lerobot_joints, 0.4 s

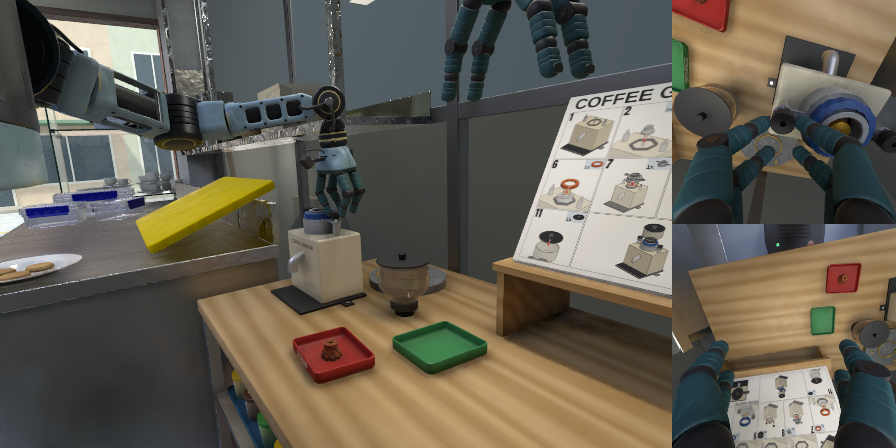R joints 98 12 -74 57 -93 109 136, 564 -78 389, 0 0 -100, 0 100 0, 112, tips 19 -66 131, 19 66 131, -19 66 131, -19 -66 131. L joints 66 54 -61 78 -109 93 131, 556 375 207, 7 4 -100, -37 93 1, 24, tips 19 18 132, 19 -22 131, -19 -18 131, -19 18 131. Torso joints 738. Base. Camera 256 -387 324, 35 92 -18, 93 -36 -6
{"right_j1.pos": 98.4, "right_j2.pos": 11.8, "right_j3.pos": -74.2, "right_j4.pos": 56.8, "right_j5.pos": -92.7, "right_j6.pos": 109.1, "right_j7.pos": 135.7, "right_grip.pos": 100, "right_thumb_x.pos": 18.6, "right_thumb_y.pos": -65.8, "right_thumb_z.pos": 131.2, "right_index_x.pos": 18.6, "right_index_y.pos": 65.7, "right_index_z.pos": 131.2, "right_middle_x.pos": -18.6, "right_middle_y.pos": 65.7, "right_middle_z.pos": 131.2, "right_ring_x.pos": -18.6, "right_ring_y.pos": -65.7, "right_ring_z.pos": 131.2, "left_j1.pos": 66.0, "left_j2.pos": 53.7, "left_j3.pos": -60.8, "left_j4.pos": 77.8, "left_j5.pos": -109.1, "left_j6.pos": 92.6, "left_j7.pos": 131.2, "left_grip.pos": 21, "left_thumb_x.pos": 18.6, "left_thumb_y.pos": 18.3, "left_thumb_z.pos": 131.7, "left_index_x.pos": 18.6, "left_index_y.pos": -21.6, "left_index_z.pos": 131.0, "left_middle_x.pos": -18.6, "left_middle_y.pos": -17.7, "left_middle_z.pos": 130.9, "left_ring_x.pos": -18.6, "left_ring_y.pos": 17.5, "left_ring_z.pos": 131.0, "t1.pos": 737.7, "forward.pos": 0.0, "left.pos": 0.0, "turn_left.pos": 0.0}

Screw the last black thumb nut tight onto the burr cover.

{"right_j1.pos": 98.3, "right_j2.pos": 11.9, "right_j3.pos": -74.2, "right_j4.pos": 57.0, "right_j5.pos": -92.7, "right_j6.pos": 109.1, "right_j7.pos": 135.8, "right_grip.pos": 100, "right_thumb_x.pos": 18.6, "right_thumb_y.pos": -65.8, "right_thumb_z.pos": 131.2, "right_index_x.pos": 18.6, "right_index_y.pos": 65.7, "right_index_z.pos": 131.2, "right_middle_x.pos": -18.6, "right_middle_y.pos": 65.7, "right_middle_z.pos": 131.2, "right_ring_x.pos": -18.6, "right_ring_y.pos": -65.7, "right_ring_z.pos": 131.2, "left_j1.pos": 66.7, "left_j2.pos": 54.2, "left_j3.pos": -62.0, "left_j4.pos": 78.1, "left_j5.pos": -105.3, "left_j6.pos": 90.8, "left_j7.pos": 89.4, "left_grip.pos": 4, "left_thumb_x.pos": 18.7, "left_thumb_y.pos": 1.2, "left_thumb_z.pos": 123.9, "left_index_x.pos": 18.6, "left_index_y.pos": 4.6, "left_index_z.pos": 120.1, "left_middle_x.pos": -18.6, "left_middle_y.pos": 4.8, "left_middle_z.pos": 120.7, "left_ring_x.pos": -18.6, "left_ring_y.pos": -5.3, "left_ring_z.pos": 120.8, "t1.pos": 737.7, "forward.pos": -0.1, "left.pos": 0.0, "turn_left.pos": 0.0}
